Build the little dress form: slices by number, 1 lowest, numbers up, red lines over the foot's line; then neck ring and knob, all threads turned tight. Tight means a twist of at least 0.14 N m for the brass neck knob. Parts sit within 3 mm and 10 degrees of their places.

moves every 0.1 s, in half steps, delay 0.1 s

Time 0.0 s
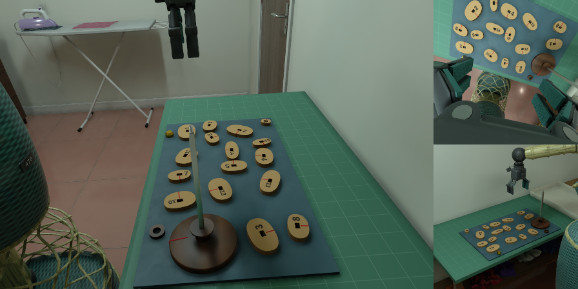C533 R484539407500600500509500400112e415468309

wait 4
Re503492500
hold
R498502501e504488499
R498502501e504486499
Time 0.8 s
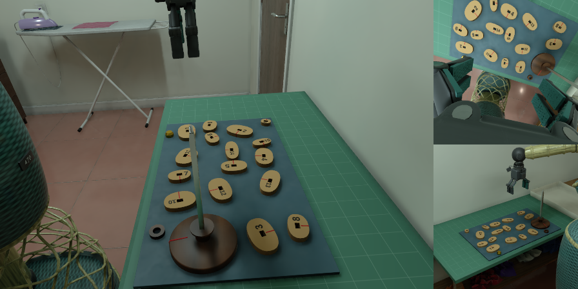C533 R484539407500600500509500400112e416467309

Re504484499
Re504484499
Re506482501
Re507480499
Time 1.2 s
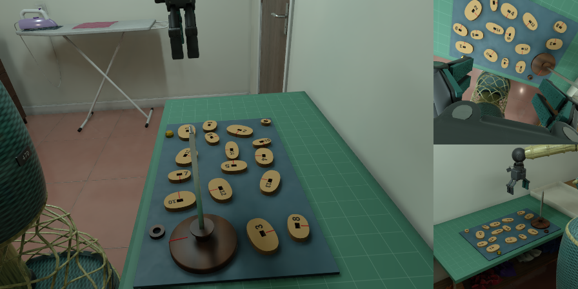C533 R484539407500600500509500400112e417464309

Re507478499
Re507476499
Re508474501
Re508474501
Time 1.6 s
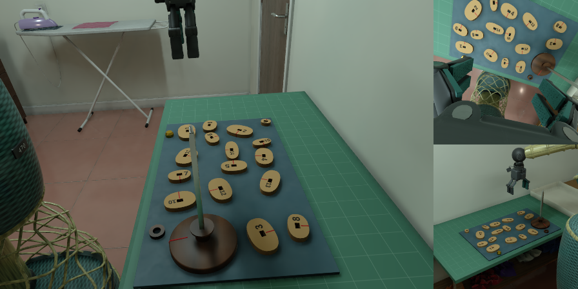C533 R484539407500600500509500400112e418459309

Re511472501
R500502500e511472501
Re511470501
Re510468502
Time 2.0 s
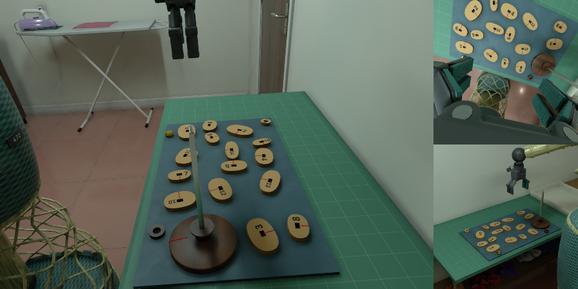C533 R484539407500600500509500400112e420452309

Re511468504
Re513470503
Re513470503
Re511468504
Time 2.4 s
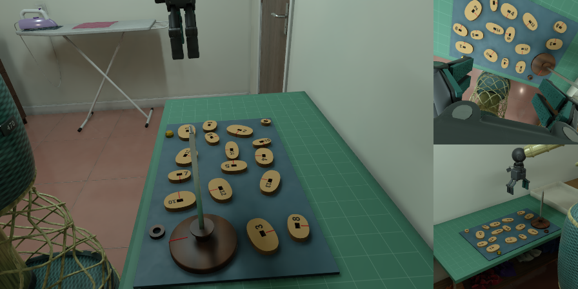C533 R484539407500600500509500400112e423446310

Re512468505
Re512468505
R498500501e512468505
Re514468507
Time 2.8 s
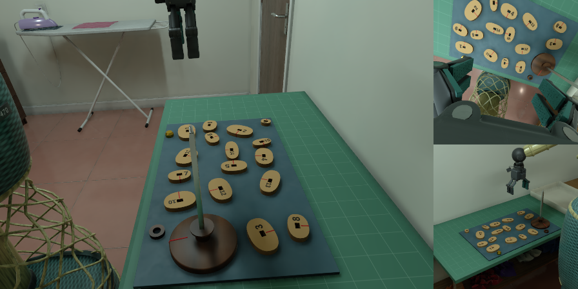C533 R484539407500600500509500400112e426439311

Re514468507
Re514470507
Re514470507
Re514470507
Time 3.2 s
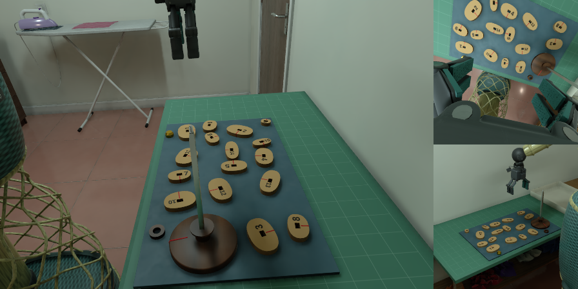C533 R484539407500600500509500400112e429432313

Re515470509
Re515470509
Re515470509
Re515470509
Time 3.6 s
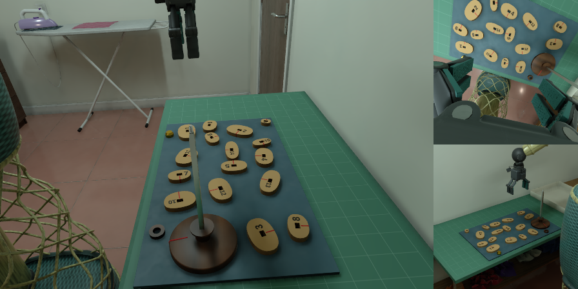C533 R484539407500600500509500400112e432425315

Re515470509
R498498501e515470511
Re515470511
Re515472511
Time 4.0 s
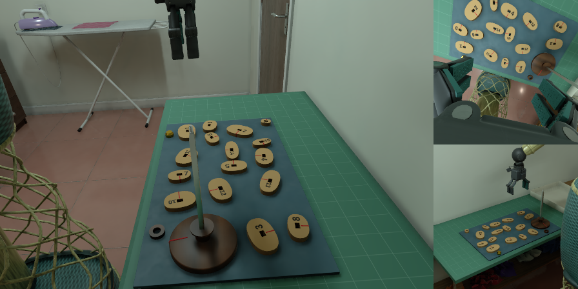C533 R484539407500600500509500400112e436418317

Re515474511
Re515474511
Re515474511
Re515474511
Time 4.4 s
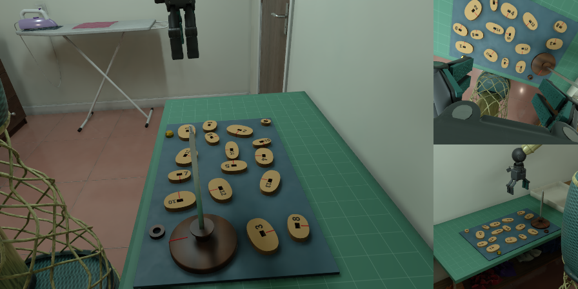C533 R484539407500600500509500400112e439413319

Re515474511
Re516474513
Re516474513
R498498501e516474513
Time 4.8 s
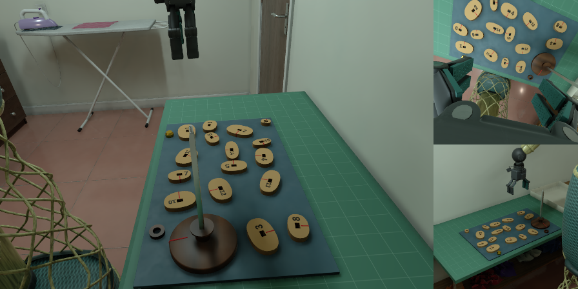C533 R484539407500600500509500400112e443407322

Re513478513
Re510482510
R500498500e508486509
Re508484509
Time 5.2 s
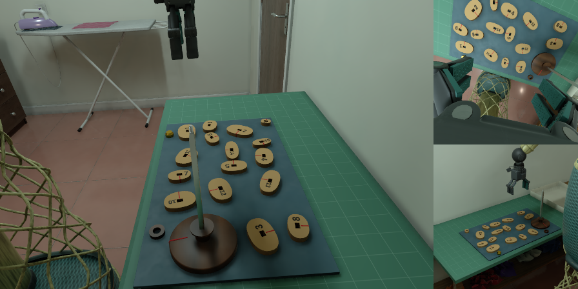C533 R484539407500600500509500400112e446402325

Re506486508
Re506490508
Re507492505
hold
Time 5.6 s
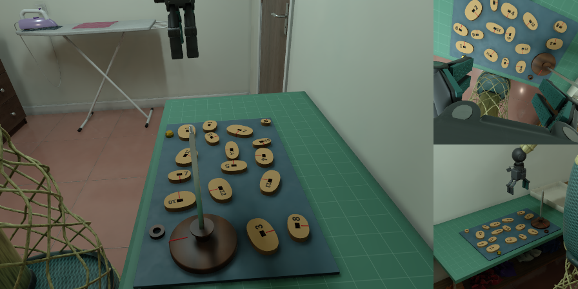C533 R484539407500600500509500400112e447400327

Re503492503
hold
hold
hold
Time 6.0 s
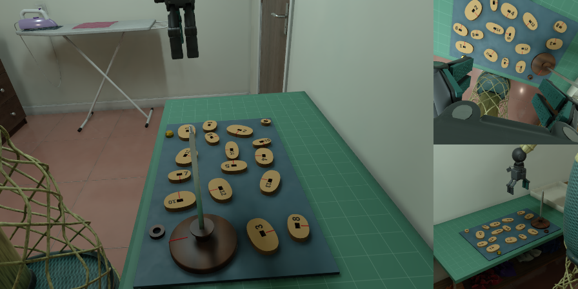C533 R484539407500600500509500400112e448398328

hold
hold
R497516515502484496494
R494536531502464490500
R492552543503444487500e526522544
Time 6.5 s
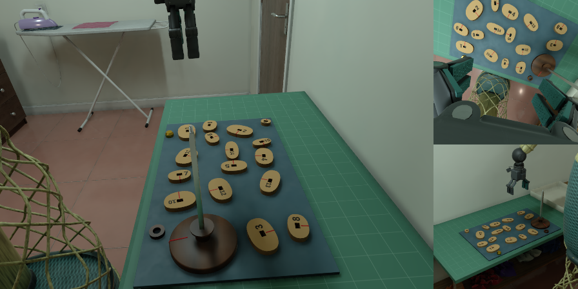C533 R483540408502600501514500401112e449399329

R491560552506432485500e530532540
R491560552510426484500e529536533
R490558547513424484500e528540518
R491552546517424486500e531548500
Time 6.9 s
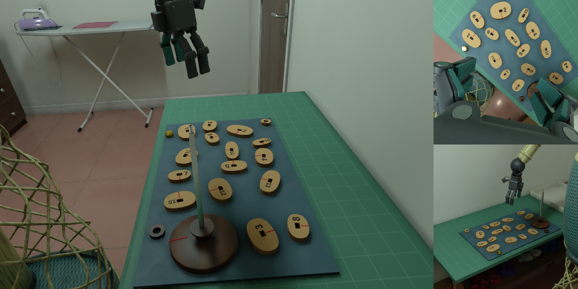C533 R482553419510599507559500419106e455406338

R492550543518426488500e535562486
R493548542518426490500e540572470
R493546542519428495500e543590454
R495542538519434498500e541602440
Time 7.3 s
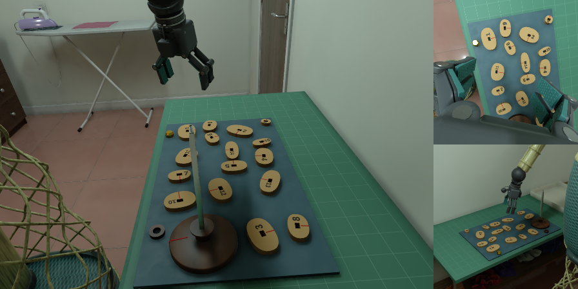C533 R480564429509596525594500465106e463419335

R495538532517440499500e538616433
R494534531517442499500e532626429
R494534531517444502500e526636434
R493536529515446503500e519638448
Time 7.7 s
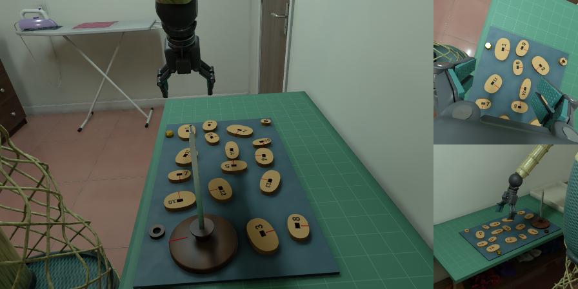C533 R479573436495592538599500513106e471444322

R494538531515444506500
R494538534515440509500
R492540535515436509500
R491546539515432509500
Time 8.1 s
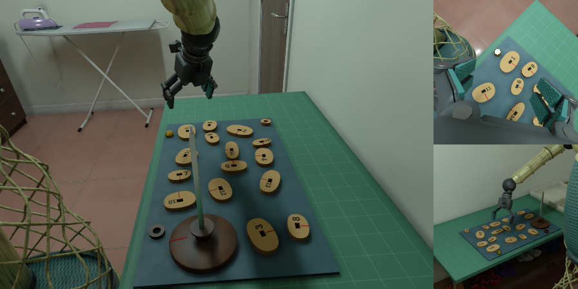C533 R477582443473587540584501554106e475474316

R489550543513428513500e504614574
R487554544510426515500e500606601
R488556546508428516500e495588623
R490558547506430516500e488574642
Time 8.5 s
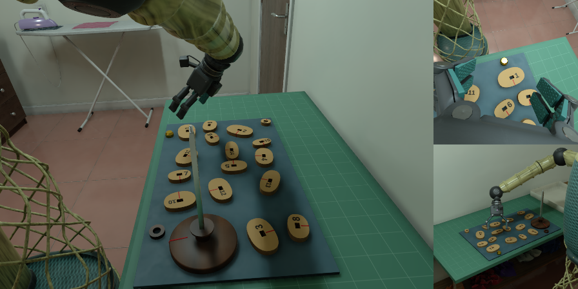C533 R475592452445580525543501590106e476499331

R488558546503434513500e479564647
R488548539500448510500
R492534528499466506500
R497516513498484501500
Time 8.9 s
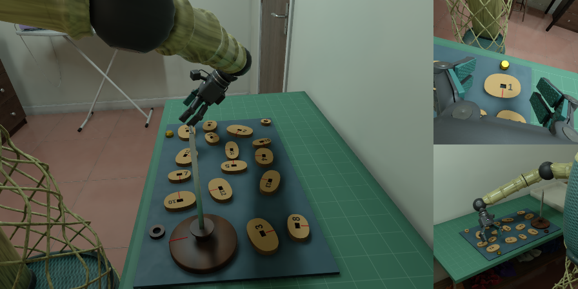C533 R473604462430571498497500600106e472513361

hold
hold
R502500499502500499500
R500500500
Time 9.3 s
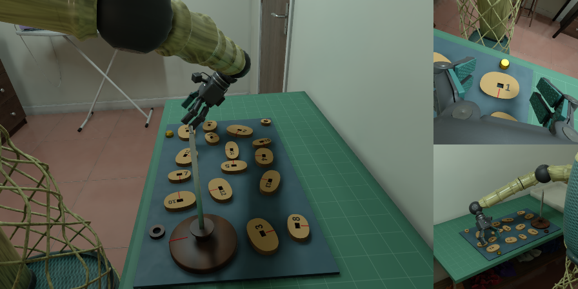C533 R473606463429570492489501599106e470515367

hold
R496506498
R488526495
R478540492500498500500
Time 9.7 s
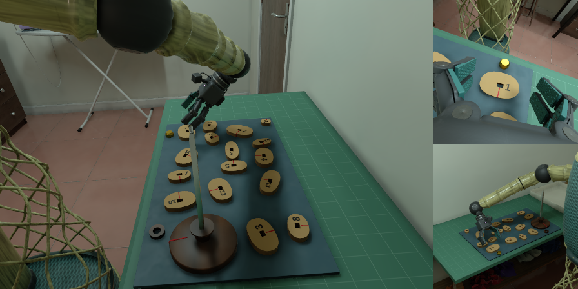C533 R472607463430571492489500599106e470515367

R479538494
R486530499
R490518500
R494510499
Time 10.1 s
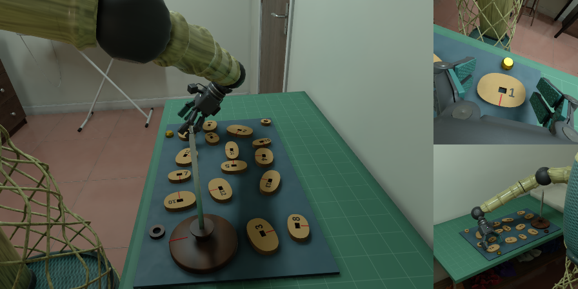C533 R468615462430571492488500599106e469519367

hold
hold
R500500500500500500480
hold
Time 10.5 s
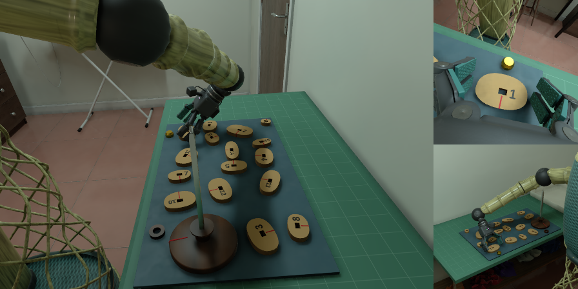C533 R468616462430571492488500599106e469520367

hold
hold
R500498500
R500482500e502496490
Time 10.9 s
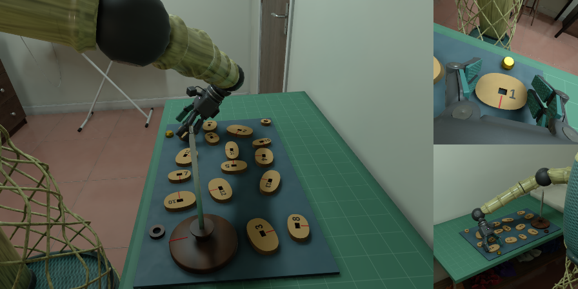C533 R468616462430571492488500599091e469520367

R500462497500502500500
R505436481500518500500
R511418460498540501500
R517410445498554501500e525448350
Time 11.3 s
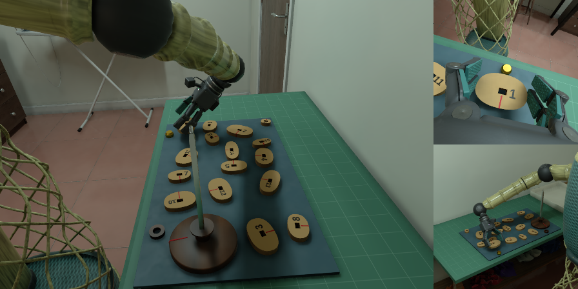C533 R468606459430571498498500600091e471515361

R517412439501560502500e514454341
R517418439501562502500e502452338
R517420439501564502500
R517424439500564503500
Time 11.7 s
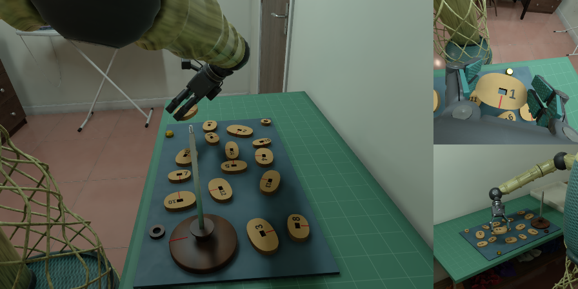C533 R472588446437572529542500591091e475503327

R519428438501566504500
R518430436501566502500e462440363
R518432436501568502500e455434369
R516438438500566500500e455422392
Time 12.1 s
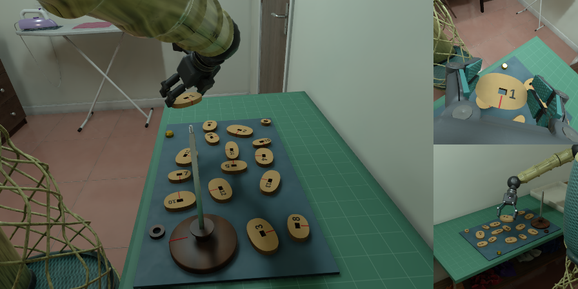C533 R476572432459571557581500558091e469489296

R516444440500562500500
R516452448500554500500
R511464460498540501500e470430457
R507474468498532501500e478436477
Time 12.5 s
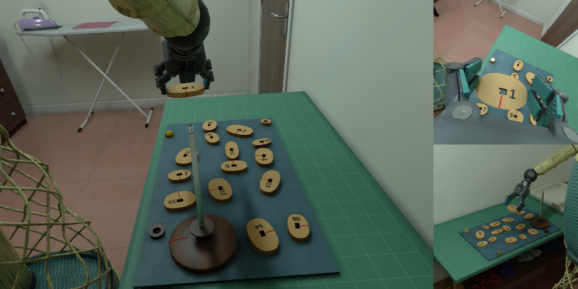C533 R479560420488571570599500517091e459470276

R509478470498530501500
R508476472500530500500
R505480478500524500500
R505484481497520500500
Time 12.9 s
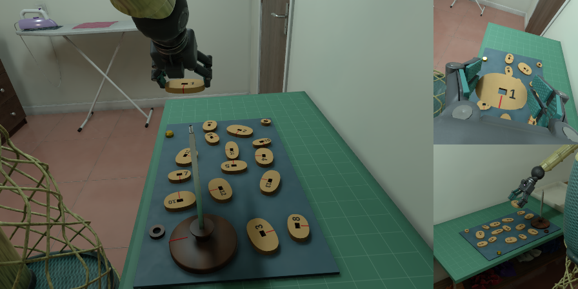C533 R481555413504570571600500494091e455452274

R501490486498516501500
R503490485498516501500
R505488481498516501500
R506484479497518500500
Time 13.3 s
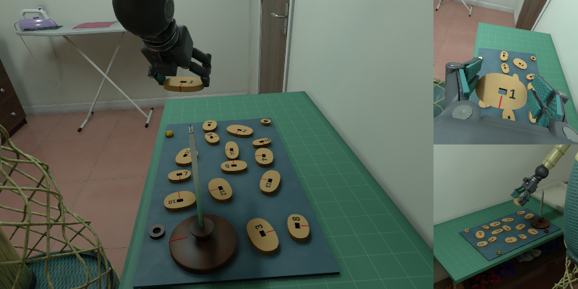C533 R482552409513570570598501481091e453425290

R505488478497518500500
R508488481499518498500
R507484471500526500500e477436566
R512474446498546501500e459414588
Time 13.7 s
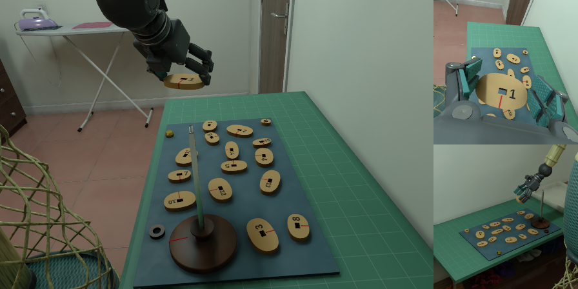C533 R483549404523570567594501467091e450406307

R516464425497560500500
R517462414497568500500
R519468404497570500500
R522478394497570500500
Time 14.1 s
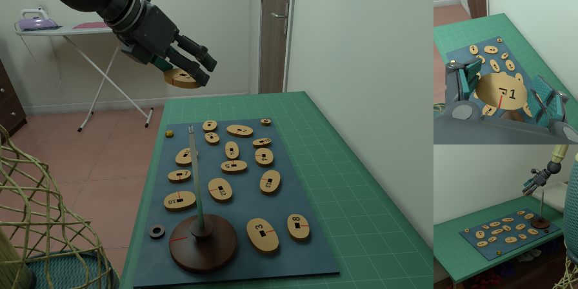C533 R486541386550571550570501428091e439388325

R519488388499570498500
R517496385499568498500
R515504392498560501500
R513508415498546501500
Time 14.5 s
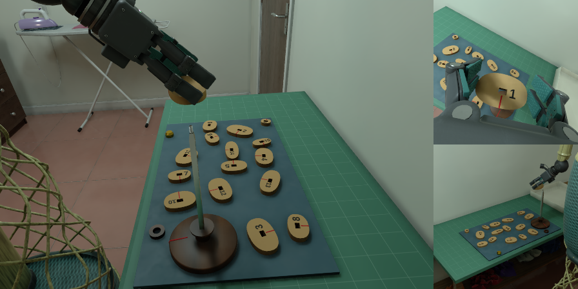C533 R491539361569570519526501403091e433380339

R509510441498530501500
R503508472498514501500
R499504496
hold
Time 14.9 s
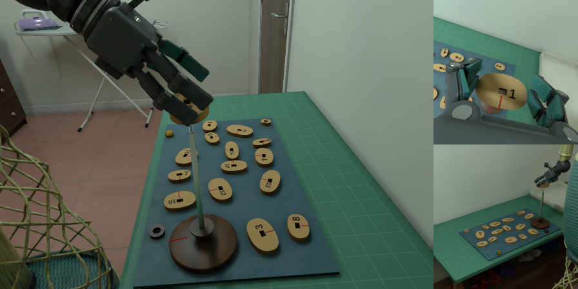C533 R492540350571570506507501400091e433381343

hold
hold
hold
R500502503
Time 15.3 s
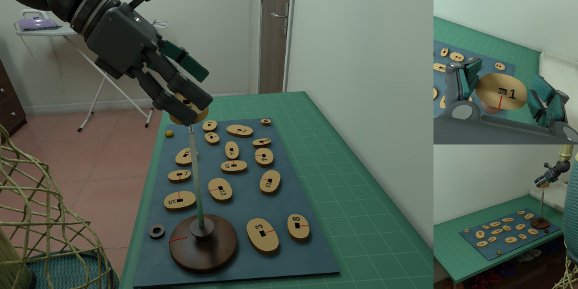C533 R492540350571571506508500400091e433381343

hold
hold
hold
R502516499499504498500
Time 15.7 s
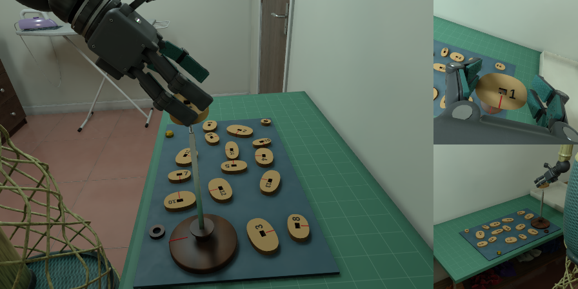C533 R492540350571571506508500400091e433381343

R503536500
R504556502499504498500
R503568500
R499578498
